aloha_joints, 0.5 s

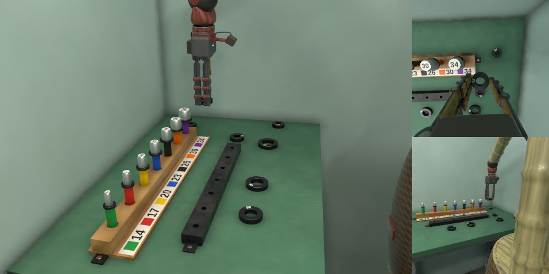R joints 20 35 16 69 0 59 -20, 704 -251 933, 1 -1 -100, 0 -100 1, 45. Torso joints 165. Camera 419 789 1268, 24 -88 -40, -97 -25 -3
[0.357, 0.620, 0.276, 1.198, -0.002, 1.028, -0.357, 0.34, 0.165]

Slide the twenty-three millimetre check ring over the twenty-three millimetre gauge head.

[0.175, 0.570, 0.282, 1.232, 0.000, 1.044, -0.176, 0.30, 0.165]
